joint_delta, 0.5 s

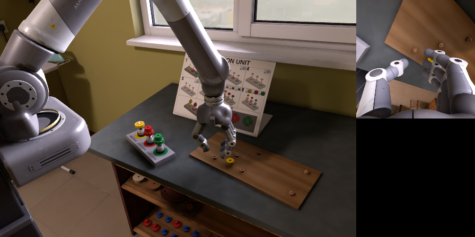R joints 14 42 -9 112 5 32 14, 524 -182 836, 0 0 -100, 59 -81 0, 35, tips 0 -30 175, 30 28 178, 0 28 178, -30 28 178. Torso joints 800. Camera -31 -678 1406, 54 66 -51, 74 -67 -9

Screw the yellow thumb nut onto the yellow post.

R627557608413338521130499t500500500i500500500m500501500r500500500
